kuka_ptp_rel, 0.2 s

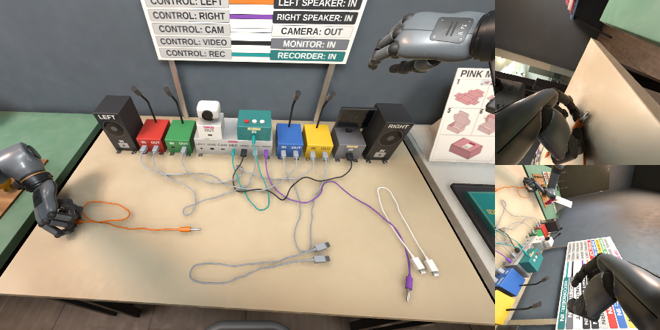R joints 29 126 -36 124 10 18 53, 553 -270 394, 73 -2 -69, 27 93 26, 11, tips 16 27 123, 25 65 125, 6 44 74, -13 41 67. L joints 59 65 -125 33 -22 106 -38, 412 479 3, 2 -54 -84, 97 22 -12, 2, tips 17 -33 107, 25 -58 108, 6 -45 63, -14 -43 56. Torso joints 630. Base. Head 0 50. Camera 126 -3 600, 64 0 -77, 0 -100 0

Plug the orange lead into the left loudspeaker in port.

R: PTP_REL {A1 0.36, A2 0.06, A3 -0.39, A4 0.09, A5 0.13, A6 0.04, A7 -0.17}
R: GRIP(10.6)
L: PTP_REL {A1 0.14, A2 0.21, A3 0.02, A4 0.41, A5 -0.10, A6 -0.18, A7 0.10}
L: GRIP(4.4)
L: SET_thumb({thumb_x 0.0, thumb_y 1.1, thumb_z -0.1})
L: SET_index({index_x 0.0, index_y -1.2, index_z -0.5})
